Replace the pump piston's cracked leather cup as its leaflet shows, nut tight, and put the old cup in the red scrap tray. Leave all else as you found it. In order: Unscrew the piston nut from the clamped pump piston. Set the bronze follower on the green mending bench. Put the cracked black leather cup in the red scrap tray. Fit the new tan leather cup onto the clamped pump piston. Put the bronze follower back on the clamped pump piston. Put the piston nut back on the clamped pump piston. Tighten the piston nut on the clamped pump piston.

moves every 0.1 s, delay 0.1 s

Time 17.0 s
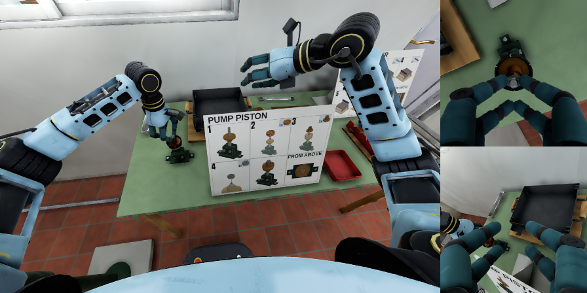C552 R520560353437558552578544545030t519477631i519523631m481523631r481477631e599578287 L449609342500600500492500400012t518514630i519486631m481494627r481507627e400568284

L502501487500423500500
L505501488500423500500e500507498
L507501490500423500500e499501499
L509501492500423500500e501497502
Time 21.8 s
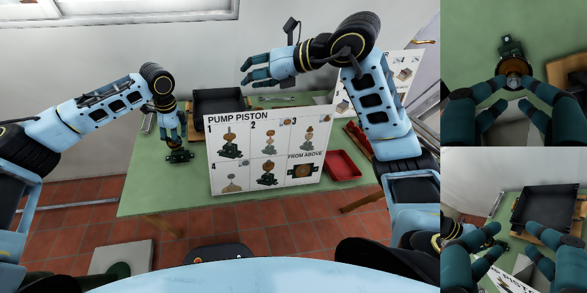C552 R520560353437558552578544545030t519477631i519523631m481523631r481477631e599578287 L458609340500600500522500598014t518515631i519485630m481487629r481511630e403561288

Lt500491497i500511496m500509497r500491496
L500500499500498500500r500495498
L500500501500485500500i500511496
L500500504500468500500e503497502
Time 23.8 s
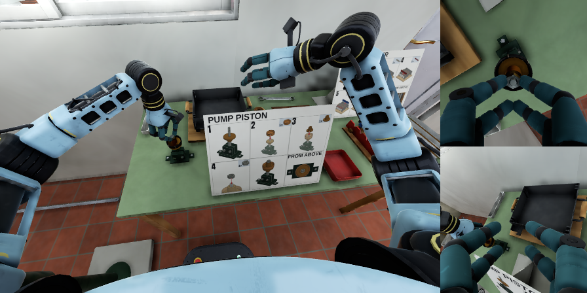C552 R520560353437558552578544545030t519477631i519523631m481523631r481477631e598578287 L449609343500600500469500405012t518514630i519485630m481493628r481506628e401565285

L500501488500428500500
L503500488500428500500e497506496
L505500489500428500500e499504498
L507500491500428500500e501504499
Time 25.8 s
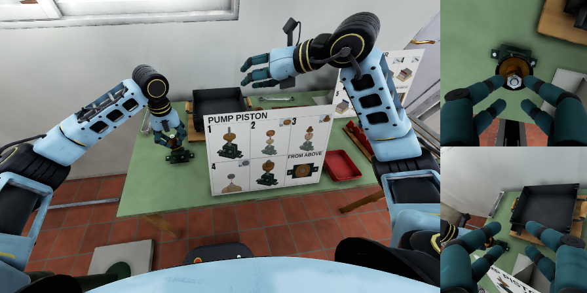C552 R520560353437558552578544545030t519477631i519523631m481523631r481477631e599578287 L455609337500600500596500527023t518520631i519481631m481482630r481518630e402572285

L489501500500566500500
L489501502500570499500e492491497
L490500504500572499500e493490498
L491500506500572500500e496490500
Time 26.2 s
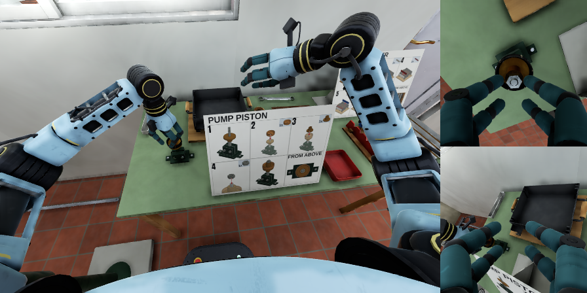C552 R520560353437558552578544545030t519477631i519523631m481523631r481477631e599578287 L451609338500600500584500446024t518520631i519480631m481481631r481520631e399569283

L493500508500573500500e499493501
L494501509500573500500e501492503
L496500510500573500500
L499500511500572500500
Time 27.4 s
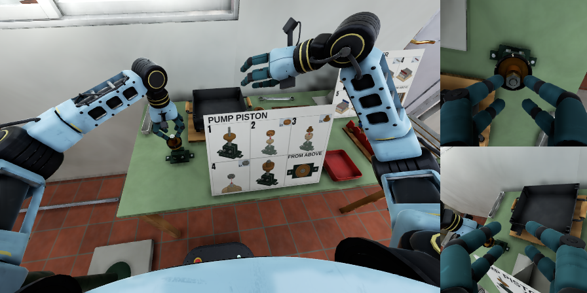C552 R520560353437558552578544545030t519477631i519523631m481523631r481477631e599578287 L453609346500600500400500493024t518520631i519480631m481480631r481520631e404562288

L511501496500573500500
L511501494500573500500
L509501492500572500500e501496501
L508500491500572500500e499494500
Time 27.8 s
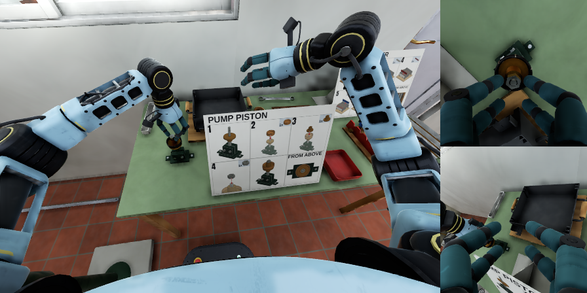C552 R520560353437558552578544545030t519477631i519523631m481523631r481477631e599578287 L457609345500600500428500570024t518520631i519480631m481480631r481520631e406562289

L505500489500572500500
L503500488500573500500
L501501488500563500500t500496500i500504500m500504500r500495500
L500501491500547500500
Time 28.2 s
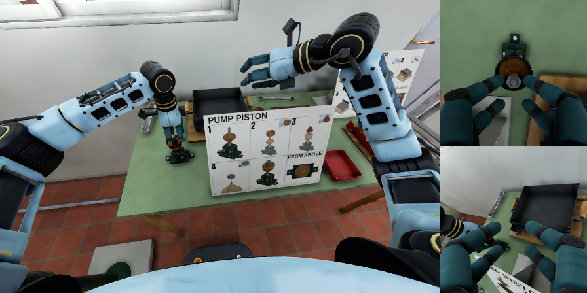C552 R520560353437558552578544545030t519477631i519523631m481523631r481477631e599578287 L459609341500600500501500600023t518519631i519480631m481481631r481519631e404561288

L499501494500528500500t500496500i500504500m500504500
Lt500496500i500504500m500503500r500497500
L500501498500505500500t500497499i500504499m500504499r500495499
L500501499t500495498i500508497m500509497r500491497
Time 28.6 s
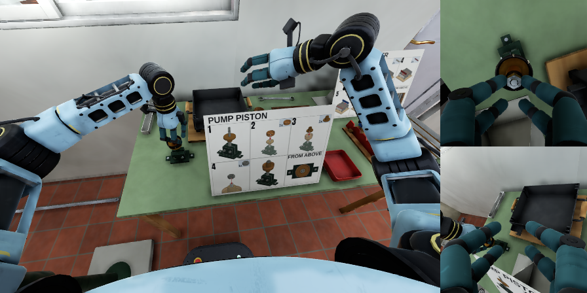C552 R520560353437558552578544545030t519477631i519523631m481523631r481477631e599578287 L458609340500600500526500597015t518516631i519484631m481485631r481514631e403561288

Lt501492497i500511495m500511495r500489495
L500500499m500509496
Lt500492497i500511496m500506497r500494497
hold
hold
L500499499m500505499
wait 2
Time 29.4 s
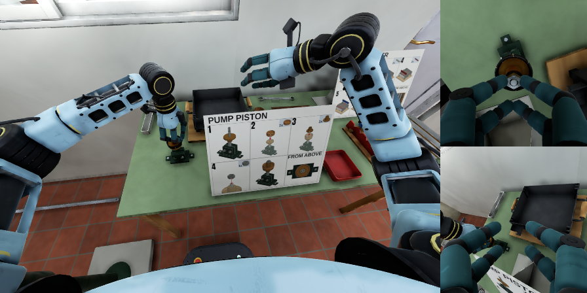C552 R520560353437558552578544545030t519477631i519523631m481523631r481477631e599578287 L458609340500600500526500597012t518514630i519486630m481493628r481506628e403561288

L500499501500485500500
L500499504500468500500
L500499507500449500500e506498504
L498499509500438500500
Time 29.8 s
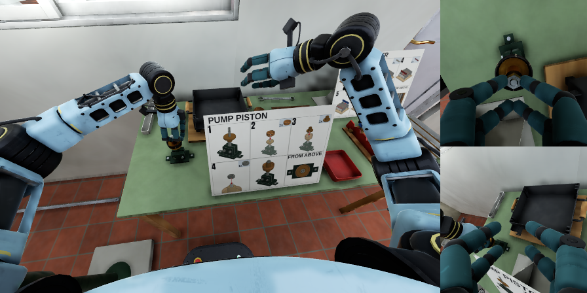C552 R520560353437558552578544545030t519477631i519523631m481523631r481477631e599578287 L459609341500600500497500600012t518514630i519486630m481494628r481506628e404561288

L496499510500431500500
L494499509500429500500
L492500508500428501500
L491500506500427501500e501502500
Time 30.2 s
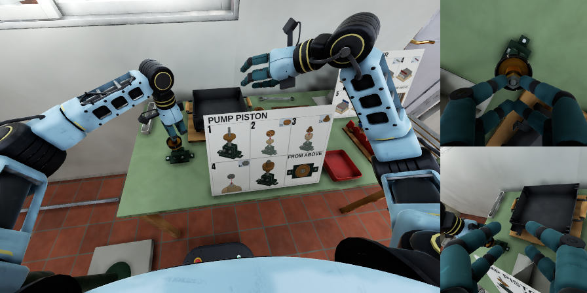C552 R520560353437558552578544545030t519477631i519523631m481523631r481477631e599578287 L457609345500600499426501568012t518514630i519485631m481494628r481506628e406562289

L490500504500427501500e498499499
L488499502501427500500
L488499499501428500500t500493498i500513495
L488499497500428500500
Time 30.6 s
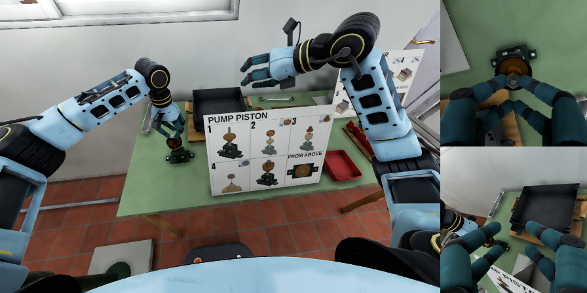C552 R520560353437558552578544545030t519477631i519523631m481523631r481477631e599578287 L453609346500600500400500491012t518514630i519485631m481494628r481506628e404562288

L489500495500427500500
L490500493500427500500
L492500491500427500500t500494498i500511496m500503499r500496499
L493500489500427500500r500497499e492504494
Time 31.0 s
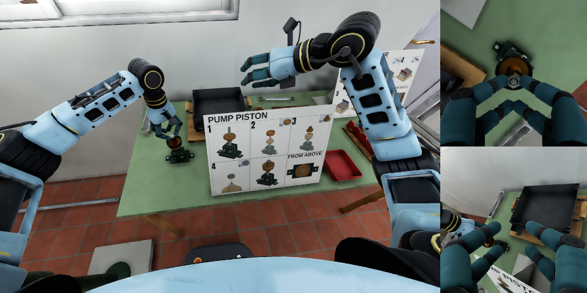C552 R520560353437558552578544545030t519477631i519523631m481523631r481477631e599578287 L450609344500600500440500420012t518514631i519486630m481494628r481506628e402565286

L496500488500428500500t500494498i500509496m500502499r500498499e492502494
L498500487500428500500t500495498i500508497m500501499r500499499
L500500487500427499500i500507498m500500499r500499500
L503500488500427499500t500496498r500499500
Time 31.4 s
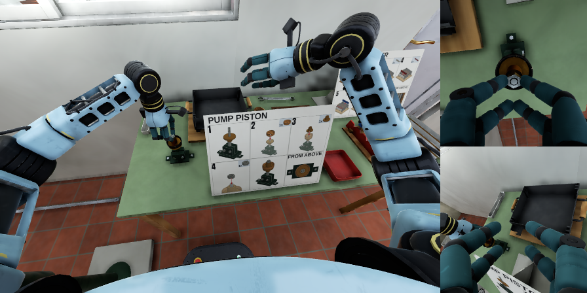C552 R520560353437558552578544545030t519477631i519523631m481523631r481477631e599578287 L449609341500600501508501400013t518515631i519486630m481493628r481507628e399565285

L505500489500427500500t500494498i501509497m500502499r500497499
L507500490500427500500t500493497i501511495m500504498r500495498
L509500492500427500500t500492497m500505498e503505501
L510500494500427499500r500495498
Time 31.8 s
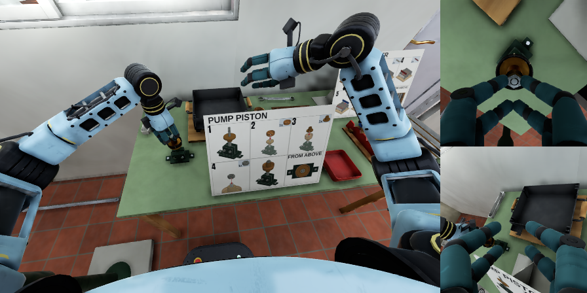C552 R520560353437558552578544545030t519477631i519523631m481523631r481477631e599578287 L451609337500600500586500448012t518515631i519486630m481493628r481506628e399569283

L511500496500428500500
L511500498500430500500t500494498i500508497m500504499r500497499
L509500500500445500500t500498499i500503499m500501499r500499499
L506500500500462500500t500501500i500499500m500499500r500501500
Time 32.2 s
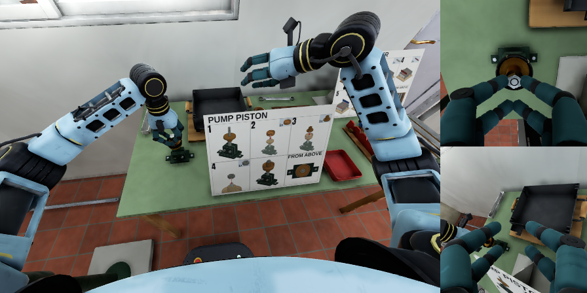C552 R520560353437558552578544545030t519477631i519523631m481523631r481477631e598578287 L455608337500600500599500517013t518515631i519486630m481493628r481506628e401570284

L503500500500480500500t500504500i500497500m500497500r500503500
Lt500505500i500496500m500495500r500504500
Lm500496500r500504500
Lt500501500m500494501r500507501
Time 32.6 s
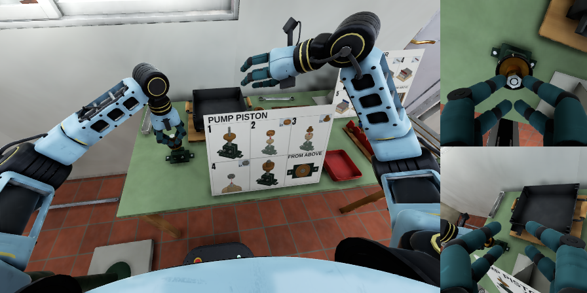C552 R520560353437558552578544545030t519477631i519523631m481523631r481477631e599578287 L456608337500600500591500540022t518520631i519482631m481489628r481510628e403572285

Li500498500m500494502r500508502
Lm500494502r500508502
L498500498500508500500t501500500m500495502
L496500498500523500500m500496501r500504501
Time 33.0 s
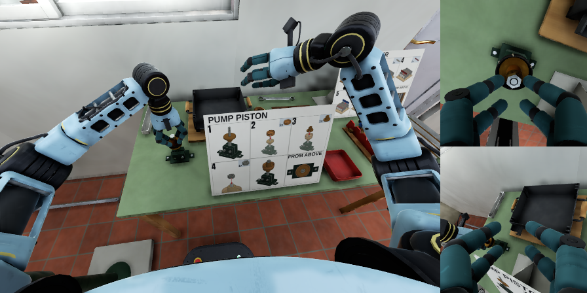C552 R520560353437558552578544545030t519477631i519523631m481523631r481477631e599578287 L456608337500600500592500539023t518520631i519480631m481483630r481518630e403572285

L493500497500541500500e492492497
L491501498500557500500
L489501500500566500500
L489501502500571499500
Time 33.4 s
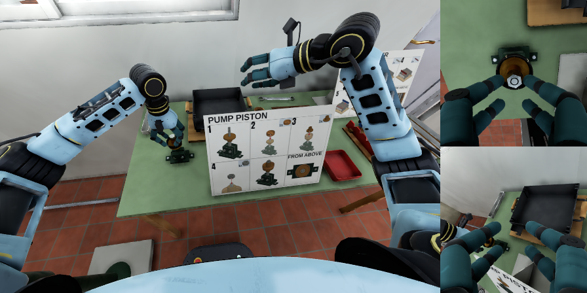C552 R520560353437558552578544545030t519477631i519523631m481523631r481477631e599578287 L453609337500600500599500484023t519520631i519480631m481480631r481520631e400569284

L489501504500572499500
L490500506500573500500
L492500508500573500500e499490502
L495500510500573500500
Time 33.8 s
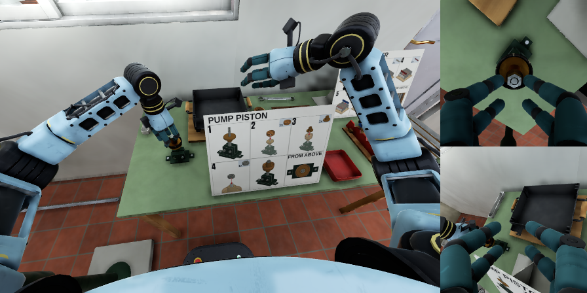C552 R520560353437558552578544545030t519477631i519523631m481523631r481477631e599578287 L450609339500600500554500416023t519520631i519480631m481480631r481520631e399567284

L497500510500573500500
L500501511500573500500
L502501511500573500500
L504501510500573500500
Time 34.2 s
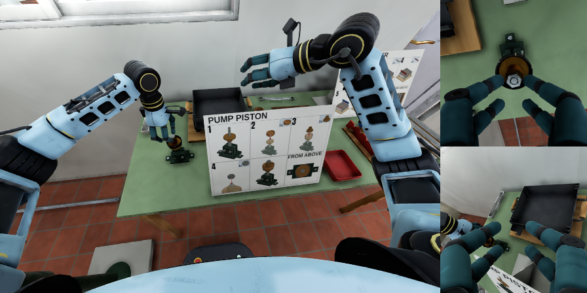C552 R520560353437558552578544545030t519477631i519523631m481523631r481477631e599578287 L449609343500600500474500403023t519520631i519480631m481480631r481520631e401565285

L506500508500573500500e507492506
L508500507501573500500
L509500506501573499500
L511500503500573500500
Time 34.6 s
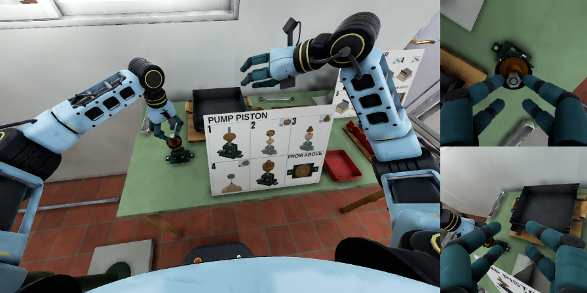C552 R520560353437558552578544545030t519477631i519523631m481523631r481477631e599578287 L452608346500600500411500455023t519520631i519480631m481480631r481520631e403563287

L512500501500574500500
L512501498500573500500
L511501496500573500500e504494503
L510501494500573500500
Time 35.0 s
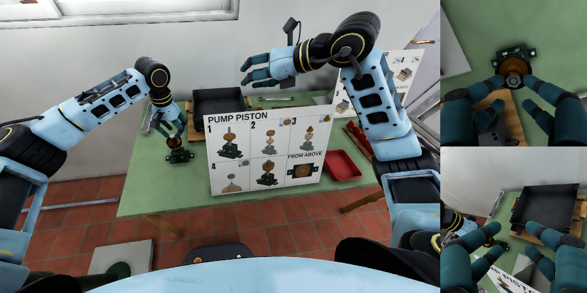C552 R520560353437558552578544545030t519477631i519523631m481523631r481477631e599578287 L456608346500600499407500537023t519520631i519480631m481480631r481520631e405562289

L509500492501573500500
L507500490500573500500
L505500488500573500500
L503500487500573500500
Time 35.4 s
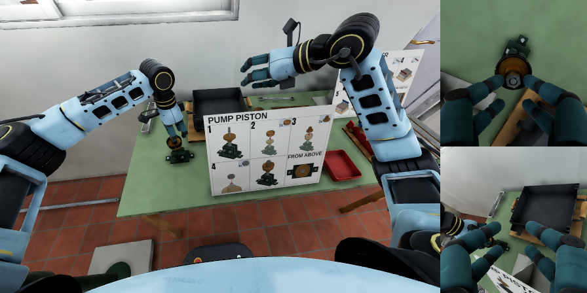C552 R520560353437558552578544545030t519477631i519523631m481523631r481477631e599578287 L458609343500600500465500594023t519520631i519480631m481480631r481520631e405561289

L501501488500564500500t500496500i500504500m500504500r500496500
L500501491500547500500e494495497
L499501495500528500500t500496500r500496500e497496499
Lt500499500r500499500
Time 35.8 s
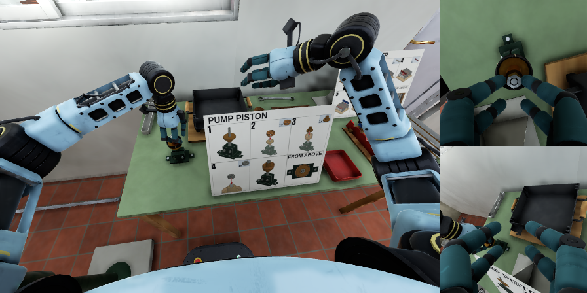C552 R520560353437558552578544545030t519477631i519523631m481523631r481477631e599578287 L458609340500600500525500597017t519516631i519484631m481483631r481517631e403560288

L500500499500505500500t500497499i500504499m500504499r500496499
L500500499t500494498i500509497m500509497r500491497
Lt500493497i500512495m500511495r500488495
Li500511496m500509497
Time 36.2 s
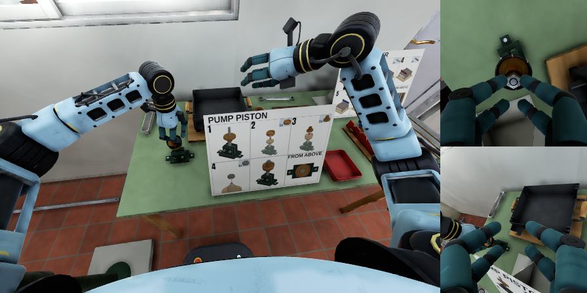C552 R520560353437558552578544545030t519477631i519523631m481523631r481477631e599578287 L458608340500600500529500596013t519514630i519485630m481491628r481509628e403560288

L500500499500497500500t500493498i500512496m500506498r500494498
L500500501500485500500
L501500504500468500500
L500500507500451500500t500492497
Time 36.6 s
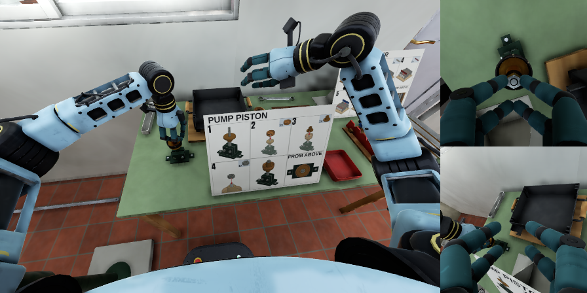C552 R520560353437558552578544545030t519477631i519523631m481523631r481477631e599578287 L458608341500600500515500599012t519514630i519486630m481493628r481507628e404560288

L499500509500438500500
L496500510500431500500
L494500509500428500500e503499502
L492500508501427500500
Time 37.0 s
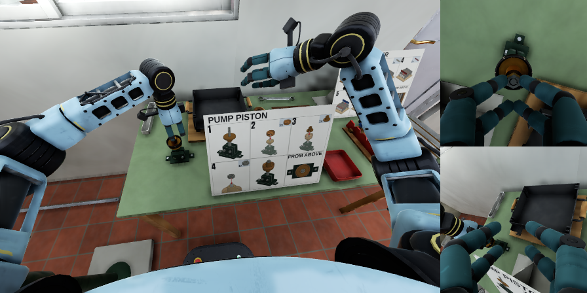C552 R520560353437558552578544545030t519477631i519523631m481523631r481477631e599578287 L458608344500600499444501583012t519514630i519486631m481493628r481506628e405561289

L490500506501427500500
L489500504500427500500
L488500502500427500500
L488500500500427500500
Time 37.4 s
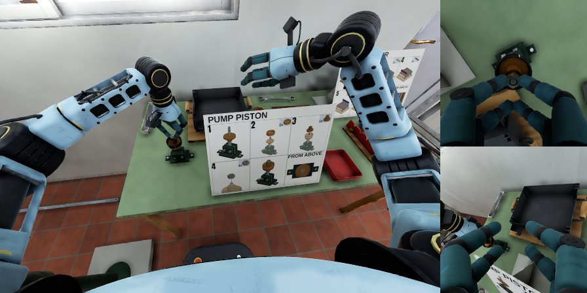C552 R520559353437558552578544545030t519477631i519523631m481523631r481477631e598578287 L454608346500600500401500514012t519514630i519485631m481493628r481506628e405562288

L488500497500427500500e494503496
L489500495500427500500e492501495
L490500493500427500500
L491500491500427500500
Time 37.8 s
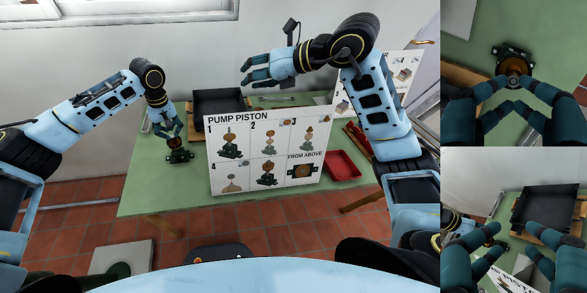C552 R520560353437558552578544545030t519477631i519523631m481523631r481477631e599578287 L451608345500600500423500436012t519514630i519486631m481493628r481506628e402563287

L493500489500427500500
L496500488500427500500
L498500488500427500500
L500500488500427500500e495505495
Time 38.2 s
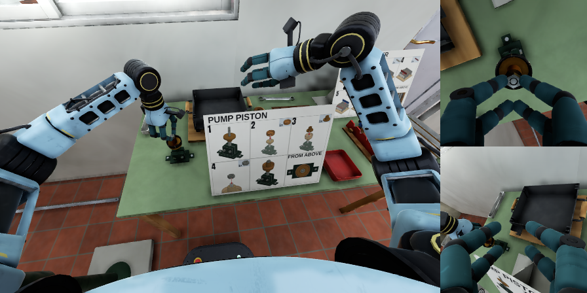C552 R520560353437558552578544545030t519477631i519523631m481523631r481477631e599578287 L449608342500600501497501400012t519514630i519486631m481493628r481506628e400566285

L503500488500427500500e497504497
L505500489500427500500e499504498
L507500490500427499500e501506499
L509500492500426499500e503507500
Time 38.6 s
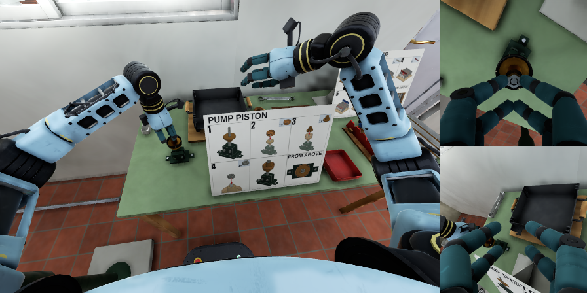C552 R520560353437558552578544545030t519477631i519523631m481523631r481477631e598578287 L450608339500600500564501424012t519514630i519486631m481493628r481506628e399567284

L510500494500426500500e506507502
L511500496500427500500e508506504
L511500498500430500500t500494498i500509496m500502499r500498499
L508500500500444500500t500498500i500503499m500501500r500499500
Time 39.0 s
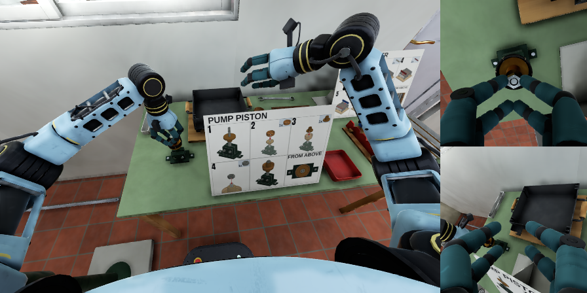C552 R520560353437558552578544545030t519477631i519523631m481523631r481477631e599578287 L454608337500600500600500507012t519515630i519486631m481493628r481506628e401570284

L506500500500462500500t500501500i500499500m500499500r500501500
L503501500500480500500t500503500i500497500m500497500r500503500
L501501499t500504500i500496500m500496500r500504500
L500501499500497500500
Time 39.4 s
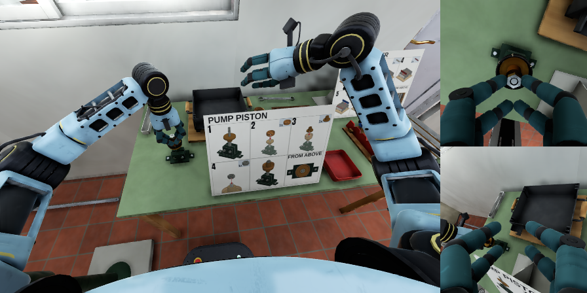C552 R520560353437558552578544545030t519477631i519523631m481523631r481477631e599578287 L456608337500600500592500540018t519518631i519483631m481491628r481509628e403571285

Lt500501500i500497500m500495501r500506501
Lt500501500m500493502r500507502
Lm500493502r500507502
Li500499500m500494502r500506502
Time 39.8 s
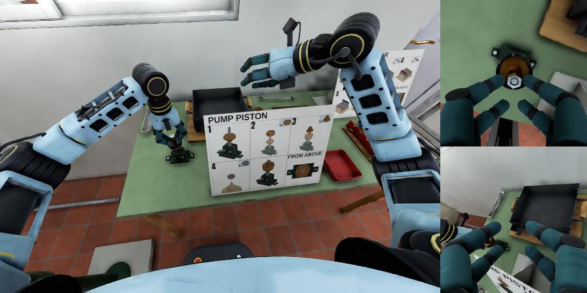C552 R520560353437558552578544545030t519477631i519523631m481523631r481477631e599578287 L456608337500600500591500541023t519520631i519481631m481484629r481516629e403571285

hold
L500501499m500497501r500503501
hold
hold
L498501498500516500500
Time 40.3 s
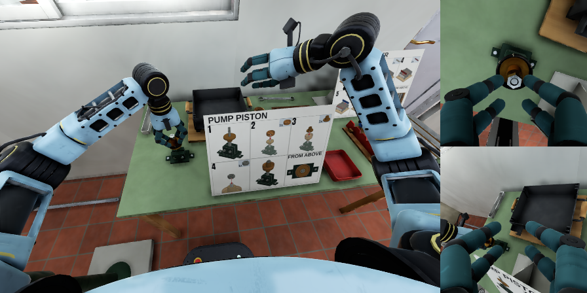C552 R520560353437558552578544545030t519477631i519523631m481523631r481477631e599578287 L456608337500600500591500540024t519520631i519480631m481480631r481520631e403571285

L495501497500532500500
L492501498500551500500
L489500499500562500500
L489500501500569499500e491492496
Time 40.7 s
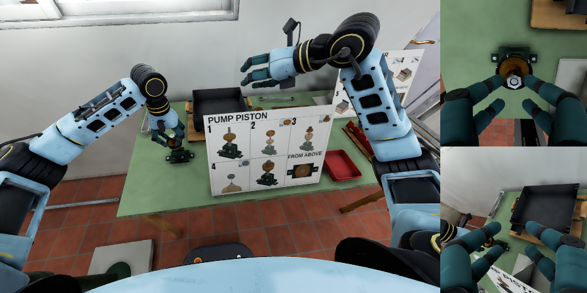C552 R520560353437558552578544545030t519477631i519523631m481523631r481477631e599578287 L453608337499600500600501494024t519520631i519480631m481480631r481520631e401570284

L489500503500571499500e492491497
L490500505500572500500e495491499
L492501507500572500500e497492500
L493501509500572500500
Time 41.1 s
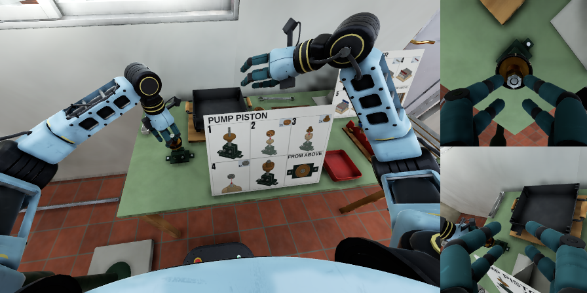C552 R520560353437558552578544545030t519477631i519523631m481523631r481477631e599578287 L450608339500600500563500423024t519520631i519480631m481480631r481520631e399567284

L495500510500572500500
L498500510500573500500
L501500510500573500500
L503501510500573500500
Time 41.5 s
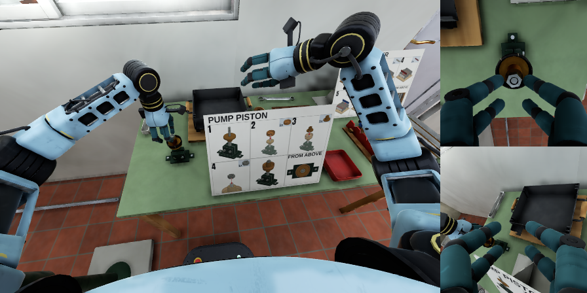C552 R520560353437558552578544545030t519477631i519523631m481523631r481477631e599578287 L449608342500600500485500401024t519520631i519480631m481480631r481520631e400565285

L505501510500572500500e507491506
L507500509500572500500
L508500507501572499500
L510500504500572499500
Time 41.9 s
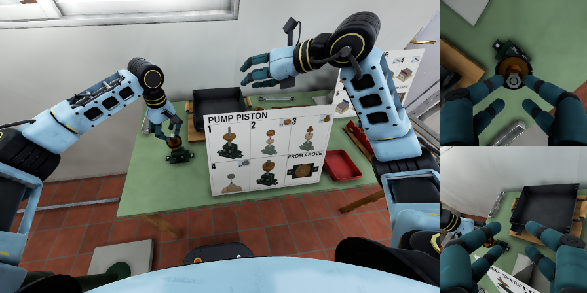C552 R520560353437558552578544545030t519477631i519523631m481523631r481477631e599578287 L451608345500600500417500444024t519520631i519480631m481480631r481520631e403563287

L511501502500573500500
L512501500500573500500
L511500498501573500500
L511500495501572500500e502494502
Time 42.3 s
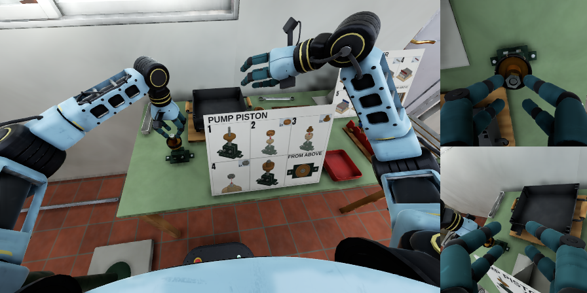C552 R520560353437558552578544545030t519477631i519523631m481523631r481477631e598578287 L455608346500600499403500524024t519520631i519480631m481480631r481520631e405562289

L510500493501572500500
L508500491500572500500
L507501489500572500500
L504501488500572500500
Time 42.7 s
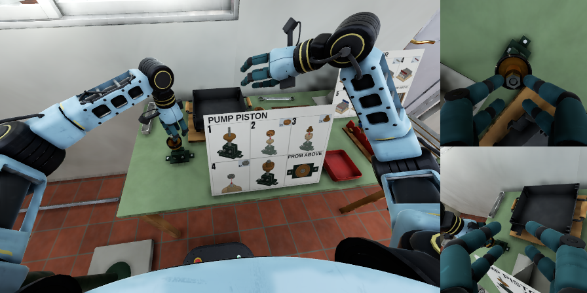C552 R520560353437558552578544545030t519477631i519523631m481523631r481477631e599578287 L458608344500600500452500588024t519520631i519480631m481480631r481520631e405561289

L502501488500570500500t500495500i500505500m500504500r500496500
L500500490500555500500
L500500493500538500500t500495500m500504500r500496500e496496498
L499501496500520500500t500499500i500501500m500501500r500499500
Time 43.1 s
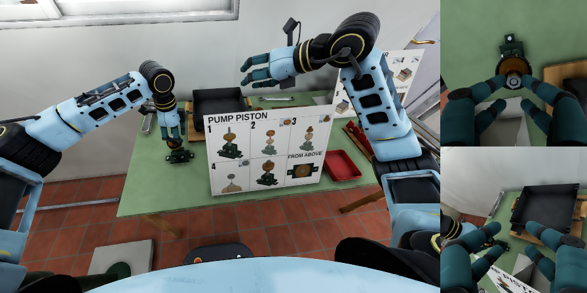C552 R520560353437558552578544545030t519477631i519523631m481523631r481477631e599578287 L458608341500600500513500599016t519516631i519484631m481483631r481517631e404561288

Lt500497498i500505498m500505498r500495498
Lt500494497i500510496m500509496r500491496
L500500499t500492497i500512495m500511496r500489496
Lt500493498
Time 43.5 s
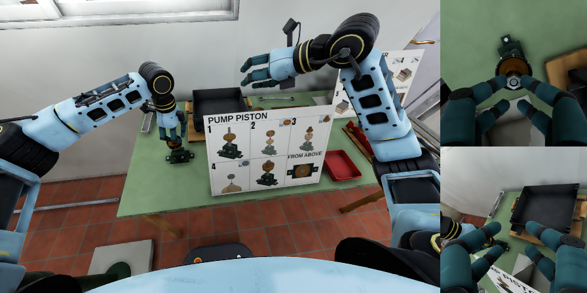C552 R520560353437558552578544545030t519477631i519523631m481523631r481477631e599578287 L458609340500600500525500597013t519515630i519485630m481489628r481511629e403560288

Lt500493498i500511496
Lr500497499
hold
L500499499
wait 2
L501499501500484500500
L501499504500468500500
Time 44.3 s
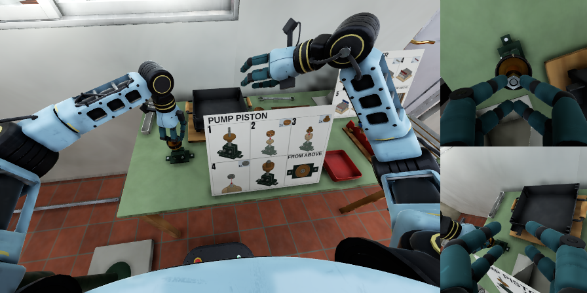C552 R520560353437558552578544545030t519477631i519523631m481523631r481477631e599578287 L458609340500600500524500597013t519514630i519486630m481493627r481507627e403560288

L500499507500450500500
L498500509500438500500t500492497i500513495m500504499r500496499
L496500509500431501500
L494500509500428501500e504500502
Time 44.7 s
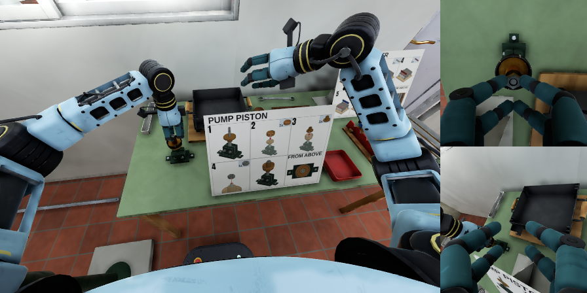C552 R520560353437558552578544545030t519477631i519523631m481523631r481477631e599578287 L458608343500600500468500595012t519514630i519485630m481493628r481506628e405562289

L493499508500428500500e502500501
L491499506500428500500e499498500
L490500504500428500500
L489500502500428500500
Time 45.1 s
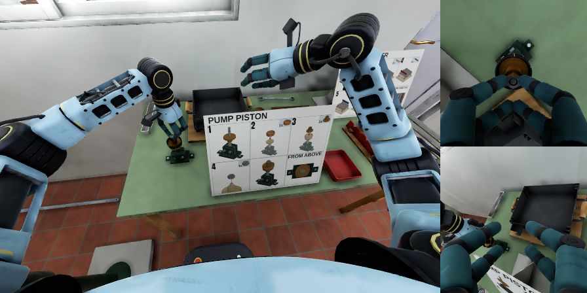C552 R520560353437558552578544545030t519477631i519523631m481523631r481477631e599578287 L456608346500600500409500541012t519514630i519485630m481493628r481506628e405561289

L488499499500427500500
L488499497500427500500
L489499495500427501500
L490500493500428501500e492503494
